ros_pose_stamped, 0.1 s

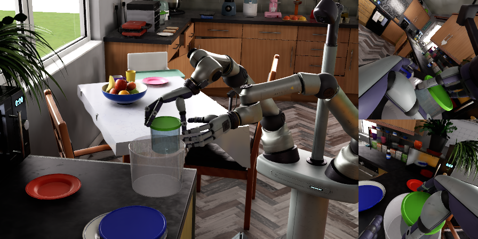R 722 -246 231, 37 10 -92, 61 -77 16, 106, tips 15 -12 136, 28 114 138, 6 120 135, -18 118 133. L 671 -193 222, 51 -84 -20, -85 -53 2, 106, tips 17 20 131, 29 -123 133, 6 -124 133, -18 -124 129. Camera 1935 789 846, -73 -59 -35, -63 77 1
right_pose: {position: {x: 0.7219, y: -0.2463, z: 0.2312}, orientation: {x: 0.922, y: 0.336, z: 0.193, w: 0.017}}
right_gripper: {position: 0.1056}
right_thumb: {thumb_x: 0.0155, thumb_y: -0.0119, thumb_z: 0.1355}
right_index: {index_x: 0.0283, index_y: 0.1138, index_z: 0.1376}
right_middle: {middle_x: 0.0055, middle_y: 0.1199, middle_z: 0.1346}
right_ring: {ring_x: -0.0178, ring_y: 0.1178, ring_z: 0.1330}
left_pose: {position: {x: 0.6710, y: -0.1926, z: 0.2222}, orientation: {x: 0.679, y: -0.370, z: 0.549, w: 0.317}}
left_gripper: {position: 0.1056}
left_thumb: {thumb_x: 0.0166, thumb_y: 0.0203, thumb_z: 0.1314}
left_index: {index_x: 0.0293, index_y: -0.1226, index_z: 0.1327}
left_middle: {middle_x: 0.0055, middle_y: -0.1239, middle_z: 0.1334}
left_ring: {ring_x: -0.0185, ring_y: -0.1240, ring_z: 0.1295}

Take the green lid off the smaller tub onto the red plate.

right_pose: {position: {x: 0.7218, y: -0.2463, z: 0.2314}, orientation: {x: 0.922, y: 0.336, z: 0.193, w: 0.017}}
right_gripper: {position: 0.0969}
right_thumb: {thumb_x: 0.0151, thumb_y: -0.0032, thumb_z: 0.1379}
right_index: {index_x: 0.0293, index_y: 0.1088, index_z: 0.1386}
right_middle: {middle_x: 0.0055, middle_y: 0.1186, middle_z: 0.1345}
right_ring: {ring_x: -0.0179, ring_y: 0.1155, ring_z: 0.1337}
left_pose: {position: {x: 0.6732, y: -0.1971, z: 0.2212}, orientation: {x: 0.679, y: -0.370, z: 0.549, w: 0.317}}
left_thumb: {thumb_x: 0.0166, thumb_y: 0.0206, thumb_z: 0.1312}
left_index: {index_x: 0.0290, index_y: -0.1228, index_z: 0.1330}
left_middle: {middle_x: 0.0055, middle_y: -0.1241, middle_z: 0.1334}
left_ring: {ring_x: -0.0189, ring_y: -0.1240, ring_z: 0.1295}
